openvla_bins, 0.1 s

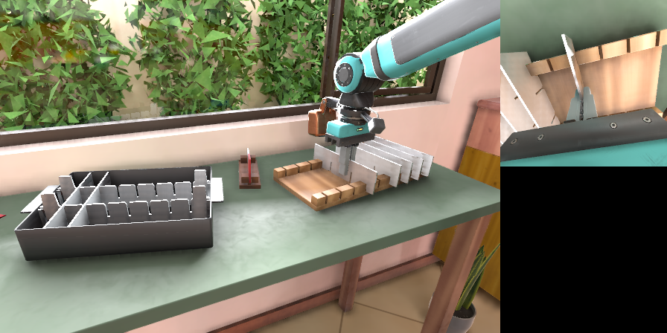R 231 6 731, 0 91 41, -88 19 -43, 2. Camera 1103, 0 -91 -41

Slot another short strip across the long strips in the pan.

128 115 123 128 128 128 1
